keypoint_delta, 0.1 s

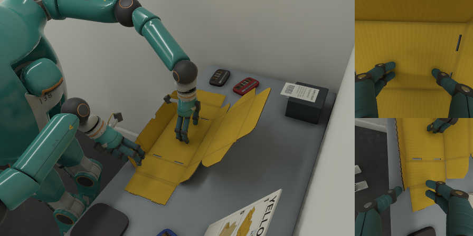R -197 705 612, 46 89 4, 81 -40 -43, 48, tips 0 -33 145, 12 32 146, -12 32 146. L -19 741 759, 0 100 -1, 46 1 89, 75, tips 0 46 145, 12 -45 146, -12 -47 146. Base. Camera 759, -6 67 74, 100 8 0

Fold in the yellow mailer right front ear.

R532503497464505507478519503t500499501i500501501m500501501 L499509501502500506498501498t500500501i500500501m500499500 B500500500
